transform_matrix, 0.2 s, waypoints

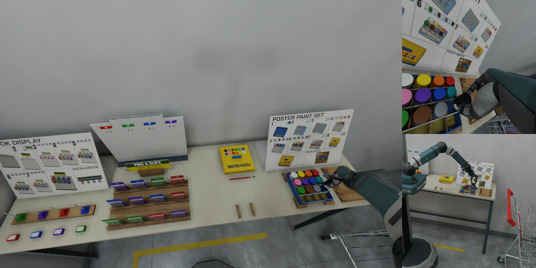R 566 474 103, 1 -2 -100, 72 69 -1, 15, tips 15 25 124, 15 67 125, 7 45 63. Base. Head 83 52. Camera -51 248 825, 8 62 -78, 99 -12 0
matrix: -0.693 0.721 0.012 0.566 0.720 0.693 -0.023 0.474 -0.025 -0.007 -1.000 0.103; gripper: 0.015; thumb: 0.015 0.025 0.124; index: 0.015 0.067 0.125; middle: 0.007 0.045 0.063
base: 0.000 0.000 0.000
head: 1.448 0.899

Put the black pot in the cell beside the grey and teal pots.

matrix: -0.693 0.721 0.014 0.565 0.720 0.693 -0.023 0.473 -0.026 -0.006 -1.000 0.084; gripper: 0.000; thumb: 0.016 0.039 0.121; index: 0.017 0.055 0.123
